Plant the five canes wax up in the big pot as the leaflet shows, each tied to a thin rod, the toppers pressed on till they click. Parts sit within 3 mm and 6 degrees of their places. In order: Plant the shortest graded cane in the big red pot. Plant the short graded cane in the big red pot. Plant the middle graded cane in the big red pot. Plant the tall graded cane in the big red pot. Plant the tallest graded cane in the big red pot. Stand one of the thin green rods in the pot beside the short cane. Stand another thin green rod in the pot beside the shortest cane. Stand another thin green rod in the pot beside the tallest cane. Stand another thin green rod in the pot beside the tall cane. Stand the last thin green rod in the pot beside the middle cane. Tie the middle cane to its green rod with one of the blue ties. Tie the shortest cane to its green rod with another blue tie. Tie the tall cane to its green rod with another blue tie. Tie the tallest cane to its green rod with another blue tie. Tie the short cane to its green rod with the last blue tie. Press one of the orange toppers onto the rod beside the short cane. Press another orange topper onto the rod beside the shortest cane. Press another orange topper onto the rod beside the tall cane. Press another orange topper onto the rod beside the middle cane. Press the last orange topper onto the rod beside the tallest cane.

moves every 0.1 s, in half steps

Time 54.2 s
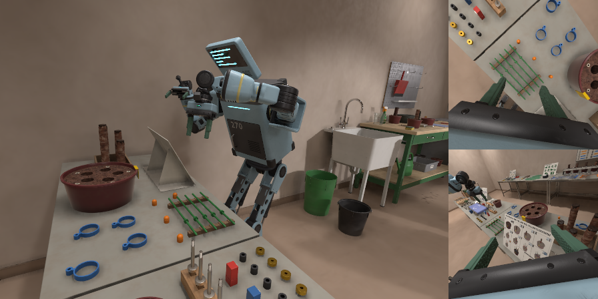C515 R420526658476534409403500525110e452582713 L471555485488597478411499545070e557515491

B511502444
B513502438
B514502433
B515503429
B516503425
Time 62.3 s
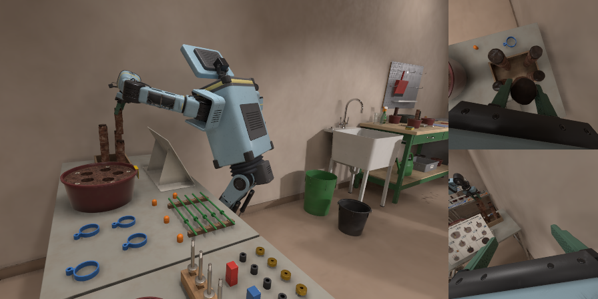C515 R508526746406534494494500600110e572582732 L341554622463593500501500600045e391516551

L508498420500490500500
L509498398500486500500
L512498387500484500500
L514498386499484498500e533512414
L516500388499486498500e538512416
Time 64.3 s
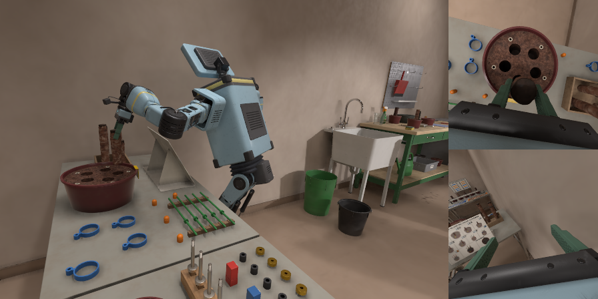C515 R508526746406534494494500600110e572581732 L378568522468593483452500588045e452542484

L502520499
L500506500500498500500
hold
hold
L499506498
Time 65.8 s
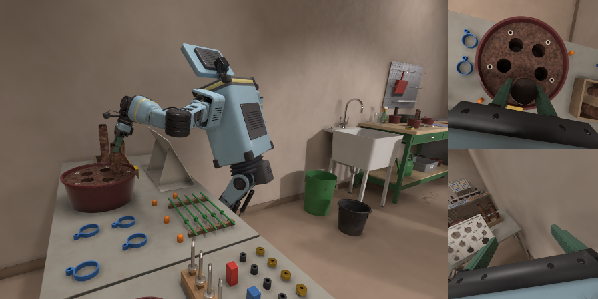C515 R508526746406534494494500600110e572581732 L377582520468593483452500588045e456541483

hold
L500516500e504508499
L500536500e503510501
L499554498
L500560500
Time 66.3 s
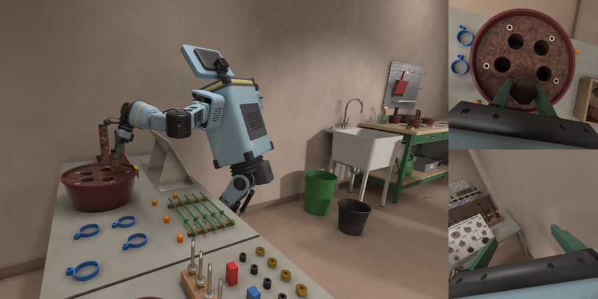C515 R508526746406534494494500600110e572582732 L377591520468593483452500588045e456542483

L500550500
L500538500
L500526500
L500520500e500506500
hold
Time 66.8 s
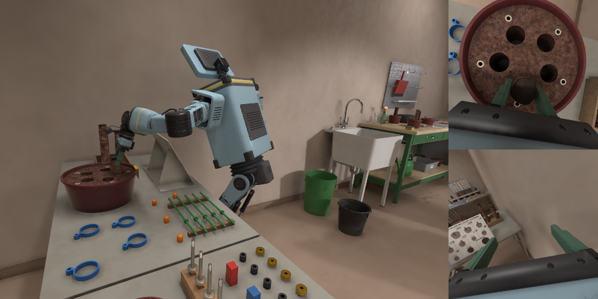C515 R509526746406534494494500600110e572581732 L377598520468593482452500588045e456542483

hold
L499510498
hold
L499510498500500500519
hold
hold
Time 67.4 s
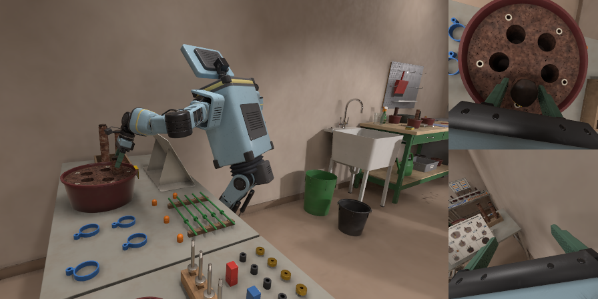C515 R508526746406534494494500600110e572582732 L377600520468593482452500588064e456542483

hold
L503496501
L501476502
L499454503500502500500
L495428512500504500500e489500504
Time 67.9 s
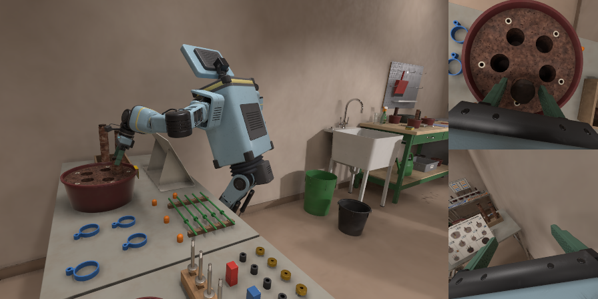C515 R508526746406534494494500600110e572581732 L377595520467593482452500588064e457542483

L490414528500508500504e471500507
L478436562500516500500e443492512
L466470591500524500500e420484520
L461490607499528498500
L462496609499530498500
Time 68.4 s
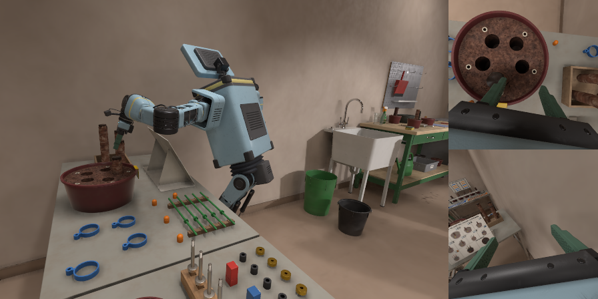C515 R508526746406534494494500600110e572581732 L372582535465593487465500594068e441539487

L461496607500530500500
L461496607501530502500
L462496609500530500500
L462496609500530500500
L462496609503530501500
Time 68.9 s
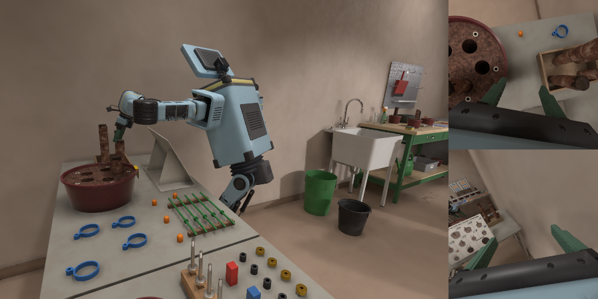C515 R508526746406534494494500600110e572581732 L361580567463593497495501600068e418533501

L462496609503530501504
L462494609500530500500e433478572
L463496607500528500500e439476577
L465498600501526502500
L473508585500524500500
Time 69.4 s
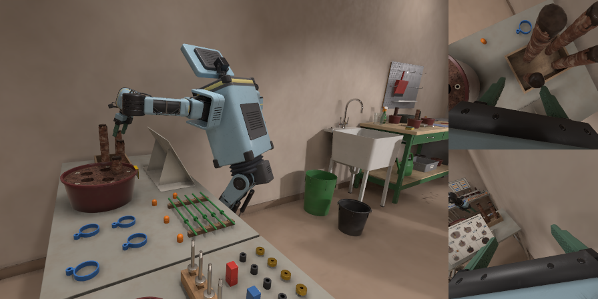C515 R508526746406534494494500600110e572581732 L352580596464593507521500598072e401528520

L482518554501516502500
L491528524501506502503
L497520505
L500508500502500499495
hold
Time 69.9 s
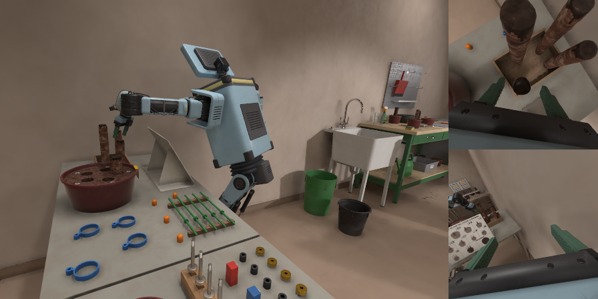C515 R508526746406534494494500600110e572581732 L349584604464593510528500596070e397529526

L500500500500500500500
hold
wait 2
L499518498
L499536498
L499554498
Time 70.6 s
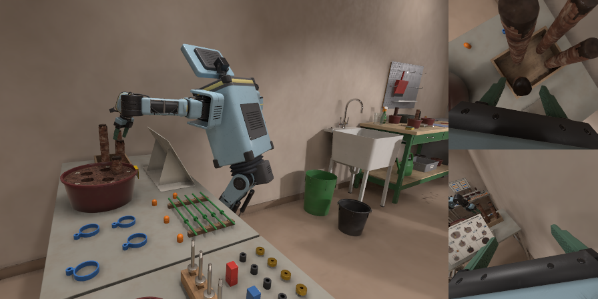C515 R508526746406534494494500600110e572581732 L349588604464593510528500596070e397531526

L498558501
L500548500
L500534500
L501518502
hold
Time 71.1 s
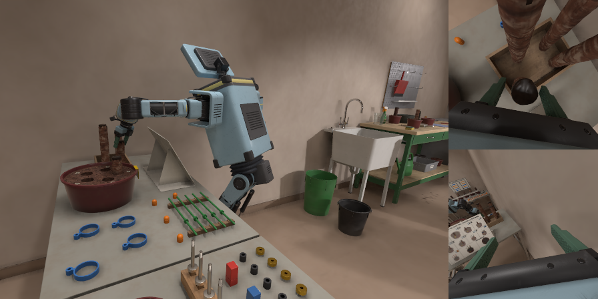C515 R508526746406534494494500600110e572581732 L349599604464593510528500596070e397535527

hold
L500500500500500500460
L500500500500500500460
L500500500500500500460
L500500500500500500460
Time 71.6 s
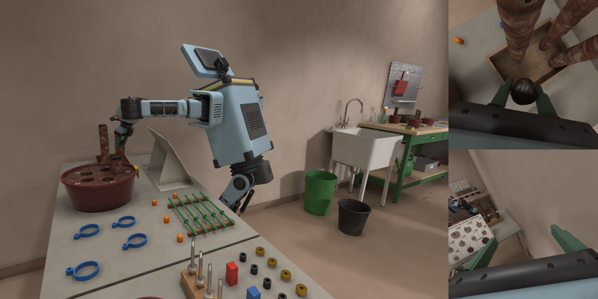C515 R508526746406534494494500600110e572581732 L349599604464593510528500596045e397535527

L500500500500500500490
L500500500500500500490
L500498500500500500490
L500482500
L500460500
L500430500e503472495
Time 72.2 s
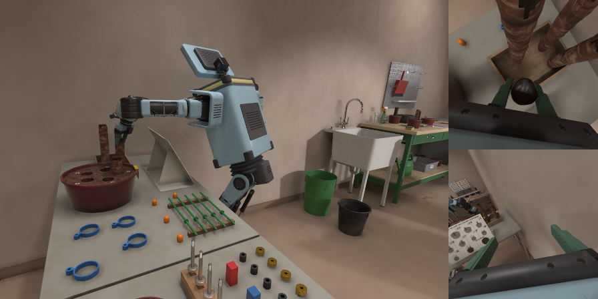C515 R508526746406534494494500600110e572581732 L349595604465593510528500596045e397533527

L500408500e503464497
L500398500
L500398500
L500412500
L501422502
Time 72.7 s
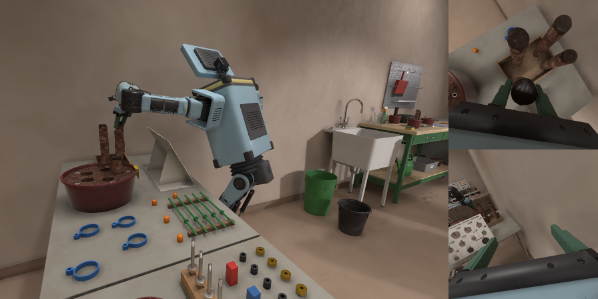C515 R508526746406534494494500600110e572581732 L349569604465593510528500596045e398525527

L501440502
L501460502
L500480500
L500492500
hold
hold
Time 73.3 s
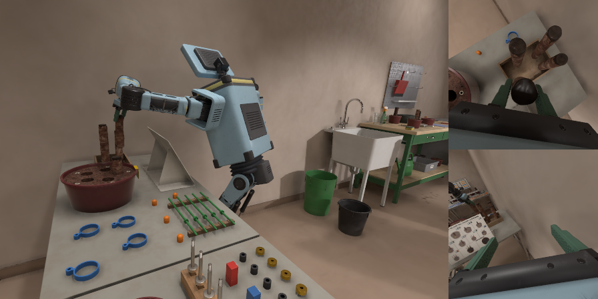C515 R508526746406534494494500600110e572581732 L349561604464593510528500596045e398522528

L495498478500496500500
L488498456500492500500
L480496426500488500500
L476496407500482500500
L475494397500480500500e531506448
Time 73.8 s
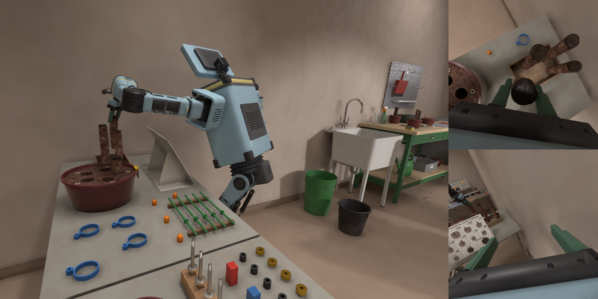C515 R508526746406534494494500600110e572581732 L345561590464593507519500598045e402525520

L475494397500480500500e535506453
L477494396500480500500
L481494395500480500500
L488496392500478500500
L497494392500478500500
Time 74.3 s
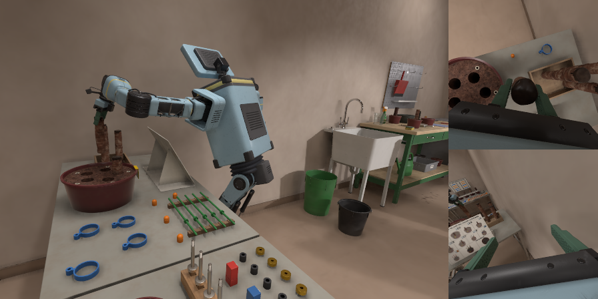C515 R508526746406534494494500600110e572581732 L339560562463593500500500600045e411528507

L510492394500478500500
L521492396500478500500
L536494398500476500500
L546494403500478500500
L557494410500478500500
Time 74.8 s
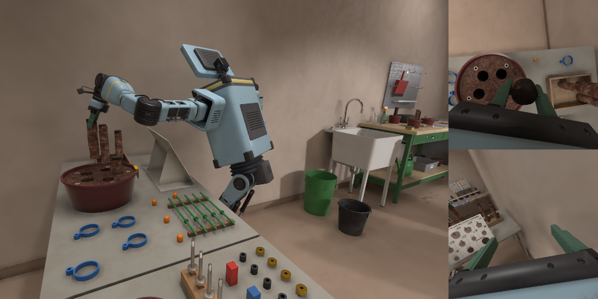C515 R508526746406534494494500600110e572582732 L345558534464593493480500598045e425533496

L565494416500478500500e566532464
Re501500502 L573494420500480500500e565538468
L574494423500480500500e567538472
L575494425500480500500e571524473
Re499502498 L575500427499480498500e578510475
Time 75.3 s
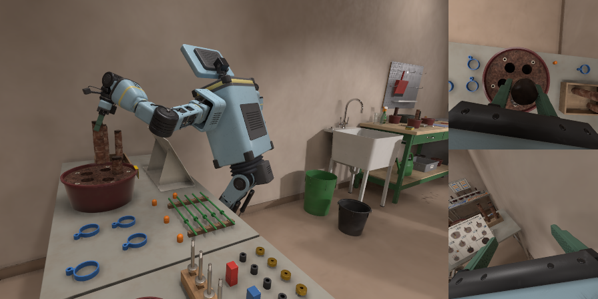C515 R508526746406534494494500600110e572581732 L364557512466593486461499592045e443542487

L567510434499484498500e583498477
L552522447500486500500e576490482
L530530469e554492491
L511530490e526498496
L502520499499500498500
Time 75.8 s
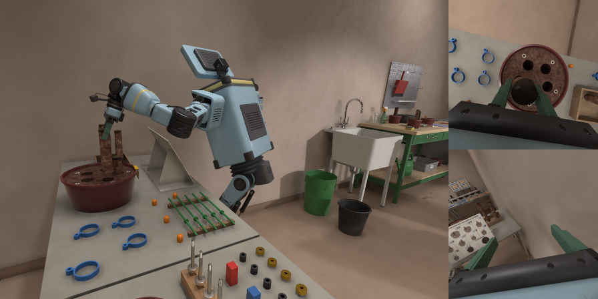C515 R508527746406534494494500600110e572582732 L375564500468593482452500588045e459541483

hold
hold
hold
hold
hold
